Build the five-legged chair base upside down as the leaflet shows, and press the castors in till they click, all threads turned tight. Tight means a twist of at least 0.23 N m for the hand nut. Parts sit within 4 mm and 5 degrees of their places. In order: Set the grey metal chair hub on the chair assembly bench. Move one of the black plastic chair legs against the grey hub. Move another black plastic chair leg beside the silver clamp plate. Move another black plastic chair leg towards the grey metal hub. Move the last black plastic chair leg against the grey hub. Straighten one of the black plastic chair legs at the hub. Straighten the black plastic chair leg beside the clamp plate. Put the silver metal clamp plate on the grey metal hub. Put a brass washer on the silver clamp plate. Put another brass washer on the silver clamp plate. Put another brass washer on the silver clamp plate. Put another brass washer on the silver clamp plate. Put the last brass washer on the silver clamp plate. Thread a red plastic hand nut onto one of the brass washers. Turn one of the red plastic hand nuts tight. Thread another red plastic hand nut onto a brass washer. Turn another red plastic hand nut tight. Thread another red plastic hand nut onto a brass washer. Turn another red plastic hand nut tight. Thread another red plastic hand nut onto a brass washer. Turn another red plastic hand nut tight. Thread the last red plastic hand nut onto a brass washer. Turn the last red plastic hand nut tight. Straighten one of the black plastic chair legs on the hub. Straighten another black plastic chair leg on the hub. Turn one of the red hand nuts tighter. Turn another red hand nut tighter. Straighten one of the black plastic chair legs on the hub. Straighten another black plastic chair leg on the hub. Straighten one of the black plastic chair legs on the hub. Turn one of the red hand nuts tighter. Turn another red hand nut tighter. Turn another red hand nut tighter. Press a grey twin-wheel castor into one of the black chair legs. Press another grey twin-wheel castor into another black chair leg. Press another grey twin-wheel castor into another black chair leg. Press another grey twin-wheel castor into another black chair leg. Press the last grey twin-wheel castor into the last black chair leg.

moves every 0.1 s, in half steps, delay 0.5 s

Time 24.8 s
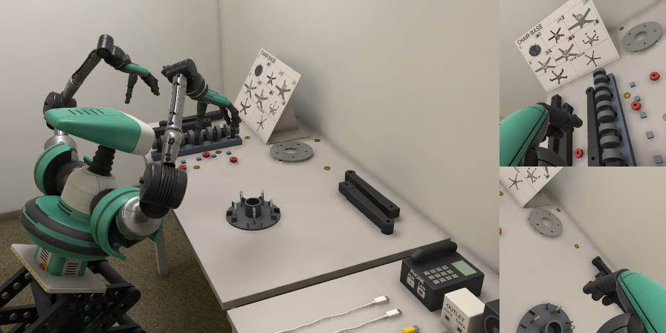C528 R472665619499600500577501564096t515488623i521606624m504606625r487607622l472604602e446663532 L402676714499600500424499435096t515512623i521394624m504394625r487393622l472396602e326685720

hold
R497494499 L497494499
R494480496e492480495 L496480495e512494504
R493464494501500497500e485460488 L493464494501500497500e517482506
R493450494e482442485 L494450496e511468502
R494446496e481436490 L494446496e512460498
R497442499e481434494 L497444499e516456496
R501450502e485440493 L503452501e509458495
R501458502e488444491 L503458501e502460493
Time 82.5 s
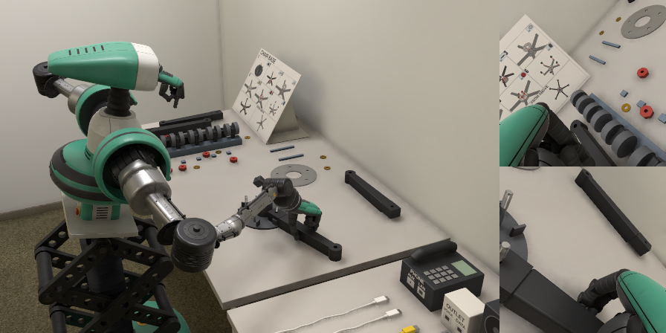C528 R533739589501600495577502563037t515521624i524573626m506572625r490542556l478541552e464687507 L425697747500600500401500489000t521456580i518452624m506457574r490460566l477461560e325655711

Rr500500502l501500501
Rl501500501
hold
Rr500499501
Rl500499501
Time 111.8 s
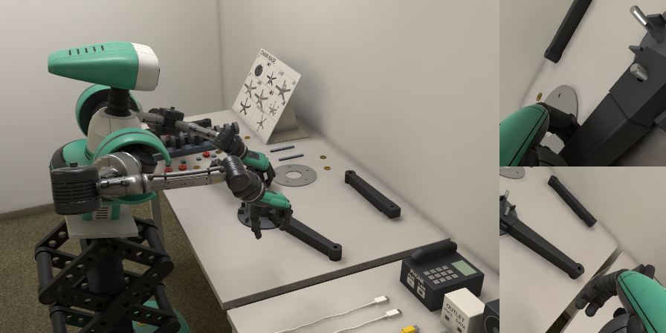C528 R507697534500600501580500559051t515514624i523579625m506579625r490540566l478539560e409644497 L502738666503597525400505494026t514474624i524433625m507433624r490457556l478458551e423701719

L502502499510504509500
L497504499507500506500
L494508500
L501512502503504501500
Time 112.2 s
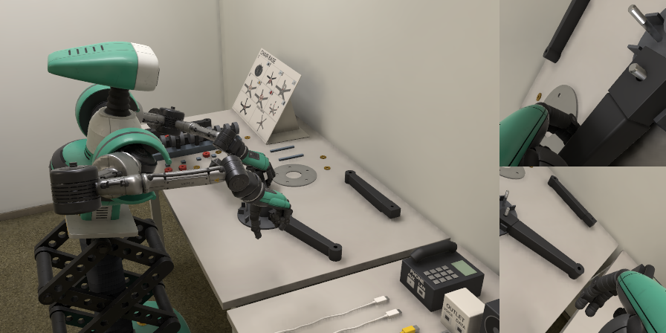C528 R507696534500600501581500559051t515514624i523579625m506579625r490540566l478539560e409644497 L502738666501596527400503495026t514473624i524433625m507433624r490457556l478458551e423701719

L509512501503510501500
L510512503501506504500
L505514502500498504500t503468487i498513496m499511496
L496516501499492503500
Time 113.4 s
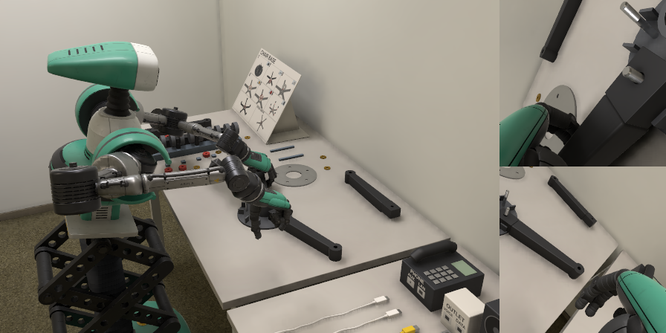C528 R507697534500600501581500559051t515514624i523579625m506579625r490540566l478539560e409644497 L503738666499595532400501494025t513474624i523434624m507433624r490457556l478458551e426701716

L493548505500502511500
hold
hold
L493538505
L493530505
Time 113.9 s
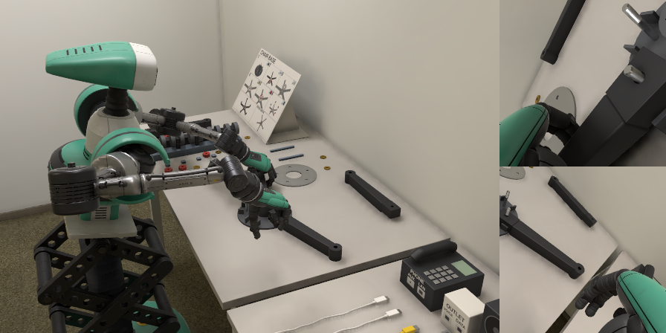C528 R507696533500600501580500559051t515514624i523579625m506579625r490540566l478539560e409644497 L503738666501596529400502496026t512475624i522435623m506434623r490457556l478458551e425702717

hold
L494530502
hold
hold
Lt504475492i499510498m499509497
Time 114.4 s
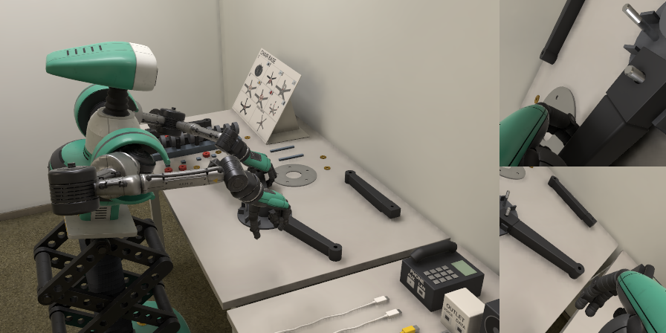C528 R507696533500600501581500559051t515514624i523579625m506579625r490540566l478539560e409644497 L503738666501596529400502496026t513475624i522434623m506434623r490457556l478458551e425702717

Lt501491498i500503499m500503499
Lt500501500i500499500m500499500
L495530504t500501500
Lt500502500i501498501m500498500
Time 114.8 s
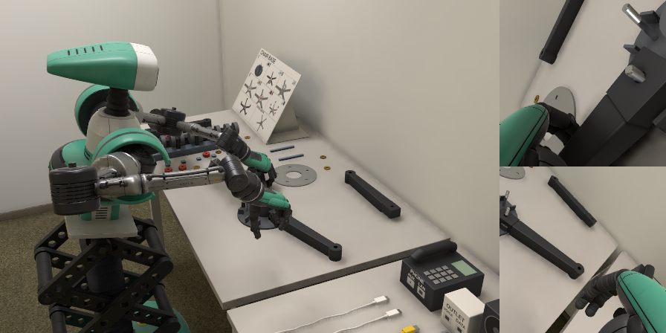C528 R507696534500600501581500559051t515514624i523579625m506579625r490540566l478539560e409644497 L503738666500596529400501496026t513475624i523434623m506434623r490457556l478458551e425701717

Lt501502500i501497501m500498500
Lt501507500i501492502m500494500r500501501l500501501
Lt503509501i502486504m500493501r500501502l500500503
Li502483504r500502506l500501504
Lt504507501i503480504m500497501r500501504l501503504
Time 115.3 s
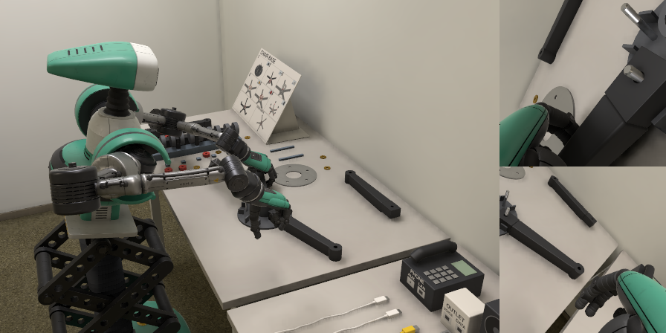C528 R507696534500600501581500559051t515514624i523579625m506579625r490540566l478539560e409644497 L503739666500596529400501496028t512476623i522434622m506433624r490457556l478458551e425701717

Lt505505501i504477504r500503504l501502504
Li504474504m500499501r500502503l501501503
Lt504503501i505472503r500501503
Lt503501501i505471502l500500502
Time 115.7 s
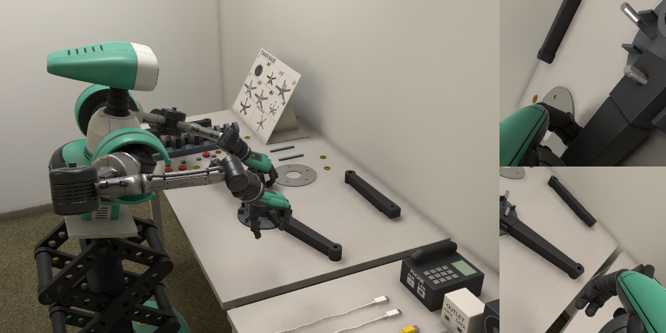C528 R507696534500600501581500559051t515514624i523579625m506579625r490540566l478539560e409644497 L503739666499596529400500496035t512480623i522433621m506427624r490458557l478459552e425701717

Lt501499501i506470501r500500502
Li506469500r500499502
Lt500498500i506469499
L500532506495498508500t499497500i506471498
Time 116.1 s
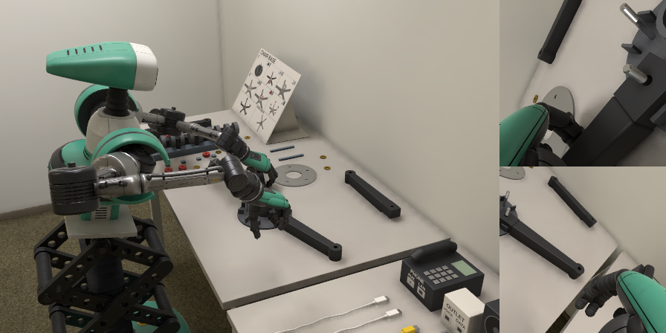C528 R507696534500600501580500559051t515514624i523579625m506579625r490540566l478539560e409644497 L502738666500596529400500497043t515485624i522431623m506424625r490461563l479461558e425701717

L501530508490498508500t498497499i506476497
L502526510488500509500i501502499
L500520511489500504500i497514501e485498512
L498518511489498504500i496518502
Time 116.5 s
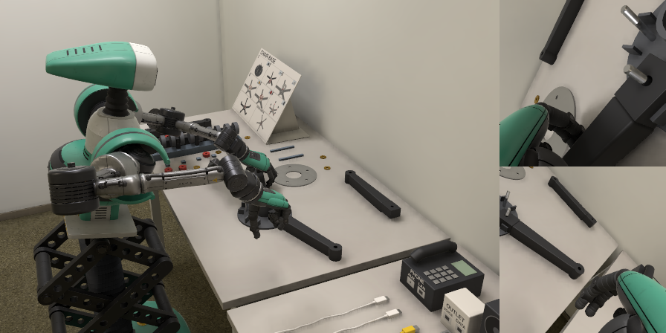C528 R507696534500600501580500559051t515514624i523579625m506579625r490540566l478539560e409644497 L502738666501596529400502497047t517486625i523425626m506424625r490460565l478461559e425701717

L495514510487498505500i498518502
L495512510487500505500i499517501
L494510507487500505500i499515501
L495508504487500505500i499514500
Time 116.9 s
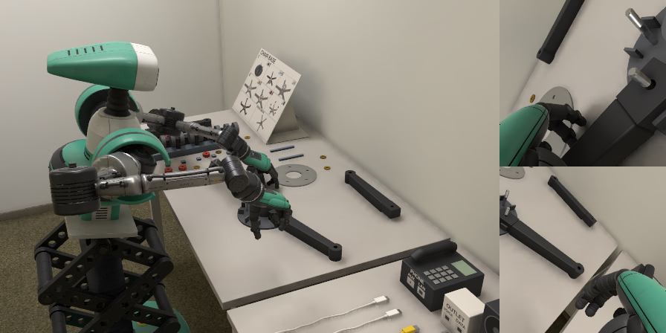C528 R507697533500600501581500559051t515514624i523579625m506579625r490540566l478539560e409644497 L503738665499597524400500496061t514486625i527397624m506424625r490460566l478461559e424702718

L495506504487500505500t501495499i499503500m500503499
L497504503487500505500t501482497i499507500m500509498r500500497l501500498
L498502505488498502500t502471493i499512499m500513496
Lt499507501i501507500m500496501r500500501l500500501
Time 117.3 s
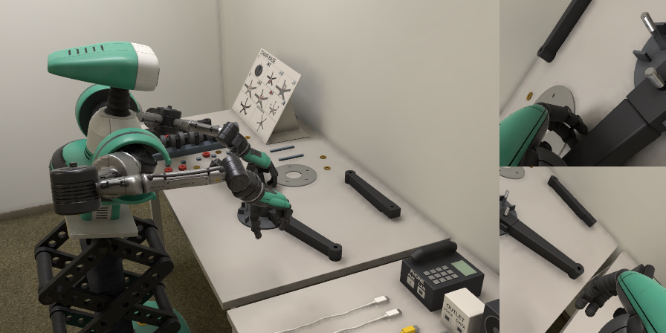C528 R507696534500600501581500559051t515514624i523579625m506579625r490540566l478539560e409644497 L503738666499599513400500496052t515483624i524409625m506424625r490460566l478461559e420701721

L498500501496500501500t499514502i501503500m500494501r500500502
L500500500t499516502i501498501m500494501
Lt500506500m500497500
Lt501500500i500499500m500500501
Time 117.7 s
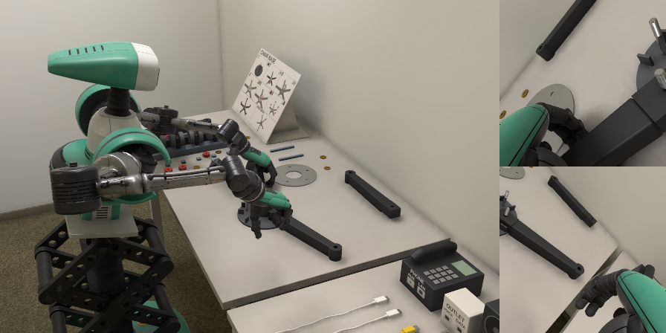C528 R507696534500600501580500559051t515514624i523579625m506579625r490540566l478539560e409644497 L502738667498600504400498497039t516476623i523417625m506428624r490460565l479461559e417702723

Lm500501500
L500502500t500498500
L500504500
hold
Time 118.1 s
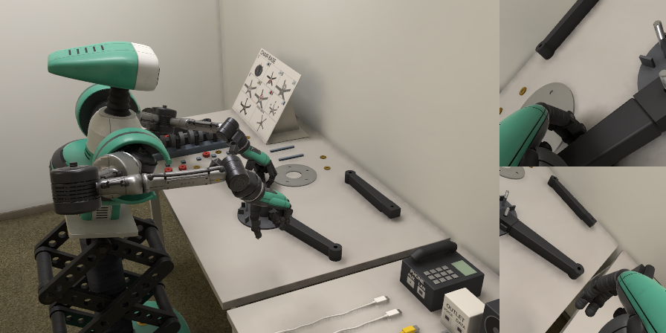C528 R507696534500600501581500559051t515514624i523579625m506579625r490540566l478539560e409644497 L502738667497600500400497496042t515481624i524425625m506424625r490460566l478461560e416702723

hold
L500484500t500503500i500496500m500497500
L500464500i500495500m500496500
L500444500i500497500m500497500
L497434499500500500500m500499500
L500424500501500497500i500501500
L500422500500500496500m500501500e517468505
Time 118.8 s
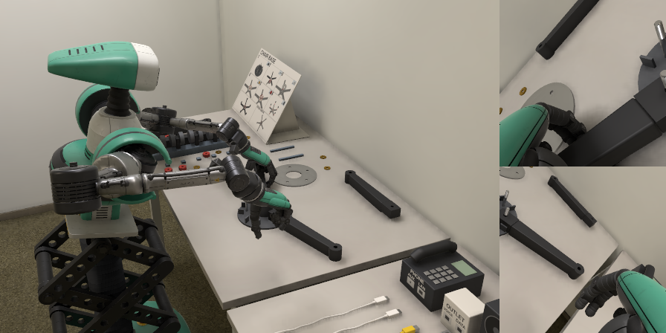C528 R507696534500600501581500559051t515514624i523579625m506579625r490540566l478539560e409644497 L502738667497600500400497496044t515483624i524424625m506424625r490460566l478461560e416702723

L500434500
L500452500
L500476500
hold
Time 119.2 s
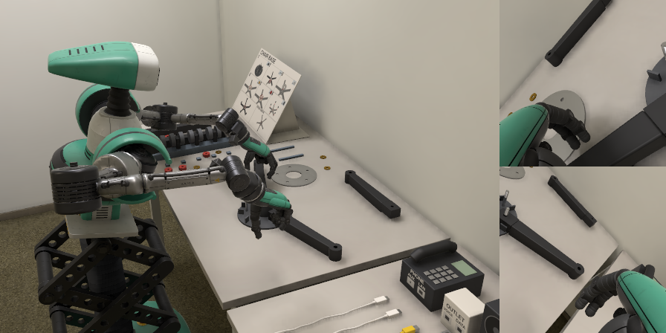C528 R507697534500600501580500559051t515514624i523579625m506579625r490540566l478539560e409644497 L502728667497600500400497496051t515486624i524420625m506420625r490460566l478461560e418699724

hold
L500500500 B500501500
B498508500
B495520500
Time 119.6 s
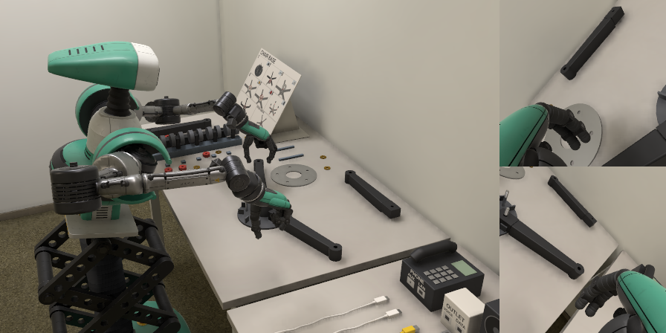C528 R507697534500600501581500559051t515514624i523579625m506579625r490540566l478539560e409644497 L502715667500600500400500496050t515486624i524421625m506421625r490460566l478461560e421693724

B491532500
B489540500
B489541500
B491534500
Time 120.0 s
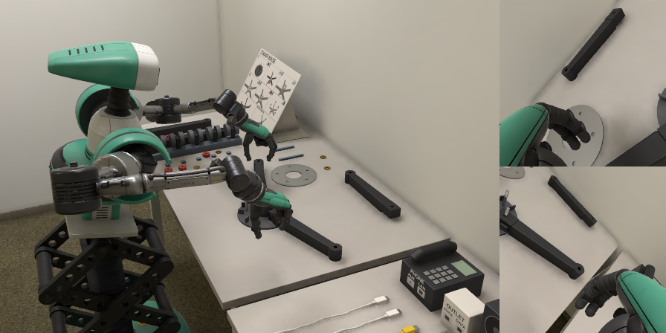C528 R507697534500600501580500559051t515514624i523579625m506579625r490540566l478539560e409644497 L502713667499600501400499496050t515486624i524421625m506421625r490460566l478461560e422693724

B494522500
hold
hold
hold
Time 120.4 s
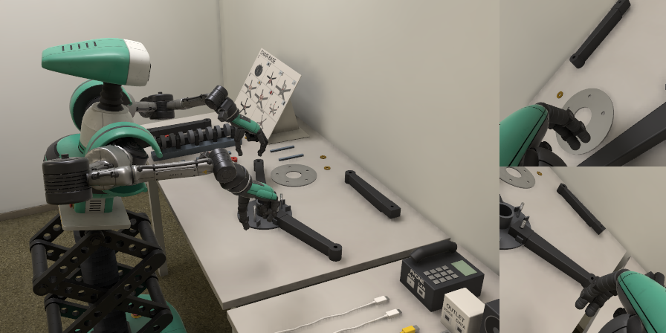C528 R500697544500600501580500559051t515514624i523579625m506579625r490540566l478539560e402644507 L494713677499600501400499496050t515486624i524421625m506421625r490460566l478461560e414693734

hold
hold
L490476514500504500500
L482454526500510500500
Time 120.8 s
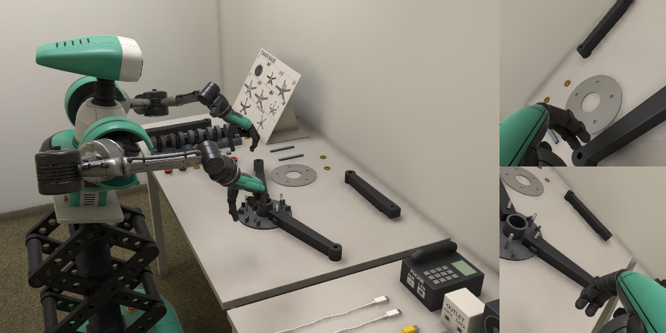C528 R493696553500600500581500559051t515514624i523579625m506579625r490540566l478539560e395644515 L488713686500600500400500496050t515486624i524421625m506421625r490460566l478461560e408693743

L464458554500520500500
L445476578500528500500
L435490594498532501500
L434496599498532501500
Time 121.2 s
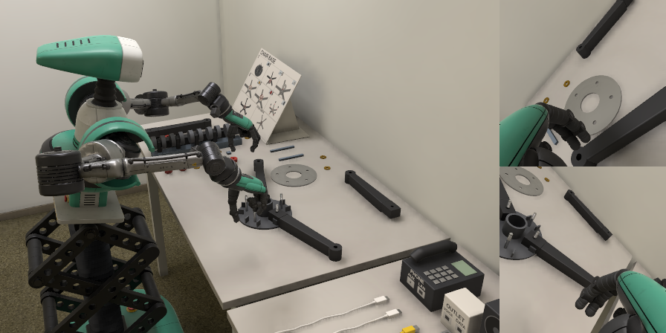C528 R494696552500600500581500559051t515514624i523579625m506579625r490540566l478539560e395644515 L488713686499600500400499496050t515486624i524421625m506421625r490460566l478461560e408693742

L434500599500532500500
L433500597500534500500
L433500595500534500500
L433500597500534500500
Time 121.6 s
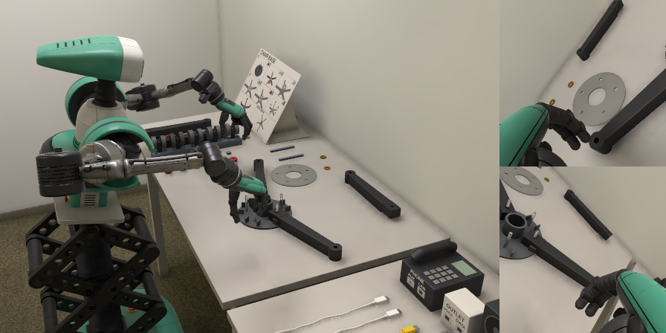C528 R494697552500600501580500559051t515514624i523579625m506579625r490540566l478539560e396644515 L480706698500600501401500512050t515486624i524421625m506421625r490460566l478461560e397690750

L434500599498534501500
L434500599498534501500
L435500596501532502500
L433502597501532502500
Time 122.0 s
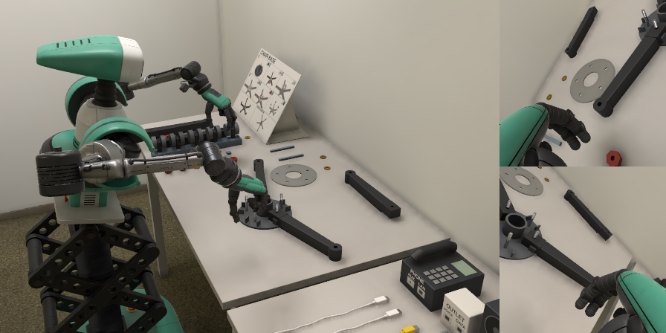C528 R494697552500600501581500559051t515514624i523579625m506579625r490540566l478539560e396644515 L466706718500600501407500536050t515486624i524421625m506421625r490460566l478461560e372684757

L433502597501534502500
L433502595501534502500
L433502595499534503500
L433504595499534503500
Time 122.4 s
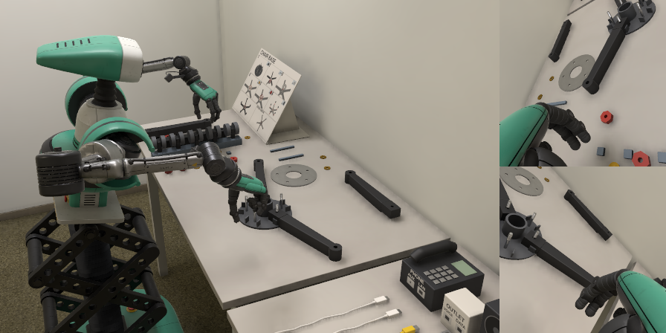C528 R494697552500600501580500559051t515514624i523579625m506579625r490540566l478539560e395644515 L452706738501600500418500558050t515486624i524421625m506421625r490460566l478461560e353672757

L433504595499534503500
L434508593501532504500
L440530582501530504500
L452550567501524504500
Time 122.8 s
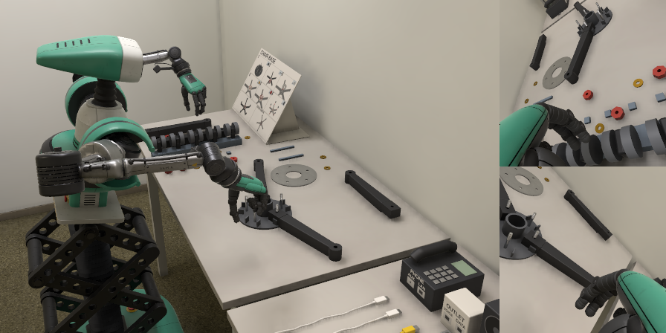C528 R494697552500600501580500559051t515514624i523579625m506579625r490540566l478539560e395644515 L439706758501600500435500576050t515486624i524421625m506421625r490460566l478461560e346664755

L467558544500516504500
L483554523501508504500
L492534507
L496512501501502502500
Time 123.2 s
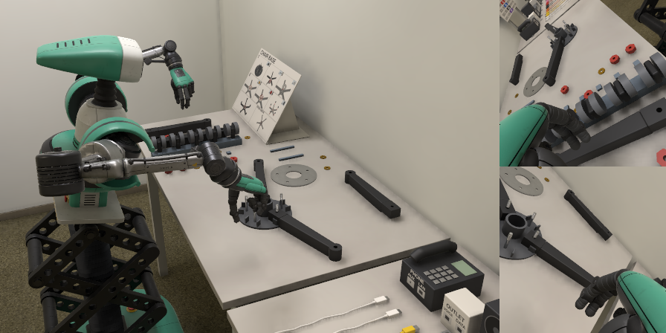C528 R494697552500600501580500559051t515514624i523579625m506579625r490540566l478539560e395644515 L427706776501600500452501588050t515486624i524421625m506421625r490460566l478461560e349667756

hold
hold
hold
hold
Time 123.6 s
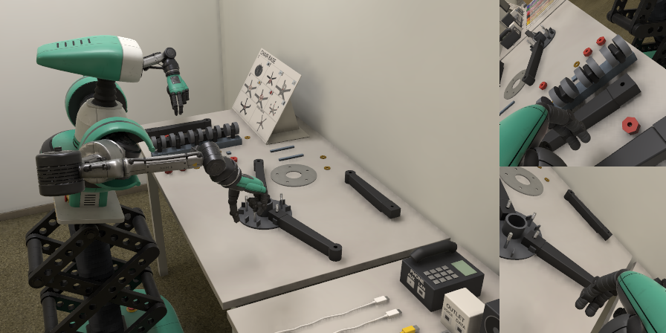C528 R494697552500600501581500559051t515514624i523579625m506579625r490540566l478539560e395644515 L420716786500600499463501593050t515486624i524421625m506421625r490460566l478461560e353673757

L502498499
hold
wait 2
L502522495
L503544490502500499500
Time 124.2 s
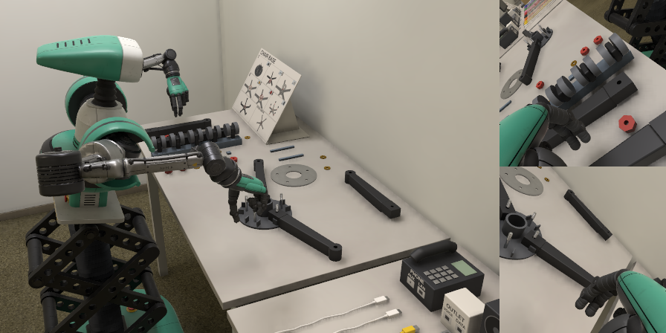C528 R494697552500600500581500559051t515514624i523579625m506579625r490540566l478539560e395644515 L419718787500600500464500593050t515486624i524421625m506421625r490460566l478461560e353673757

L504558488
L503558490
L502550493
L501540497
L500532500
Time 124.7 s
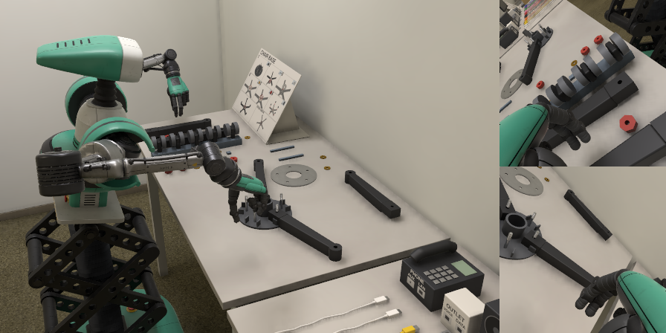C528 R494697552500600501581500559051t515514624i523579625m506579625r490540566l478539560e396644515 L420718787500600500464500593050t515486624i524421625m506421625r490460566l478461560e353673757

L500528500
L500516500e503498501
L500506500
hold
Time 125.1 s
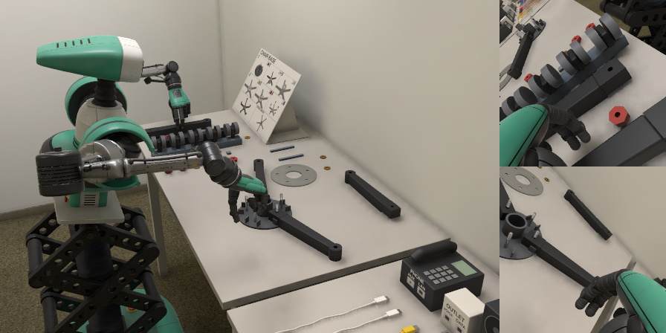C528 R494697552500600501581500559051t515514624i523579625m506579625r490540566l478539560e396644515 L420731784500600500464500593050t515486624i524421625m506421625r490460566l478461560e352674757

hold
Lt500497500i500503500m500503500
Lt500492500i500508500m500508500
Lt500488500i500512500m500512500
